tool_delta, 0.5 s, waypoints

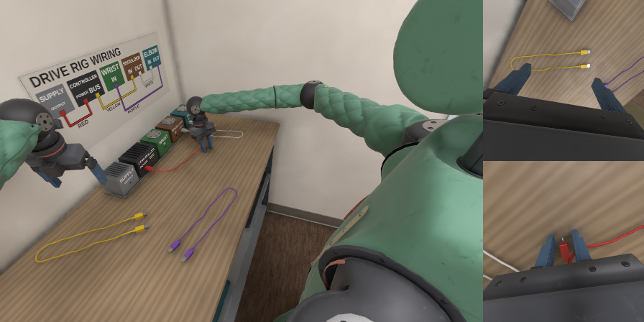R -165 650 883, 15 98 -14, -68 0 -74, 30. L -439 433 439, -1 98 17, 100 0 9, 110. Base. Camera 1485, 0 64 77, 100 0 0

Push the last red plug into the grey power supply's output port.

R476500495500500500500 L500500500
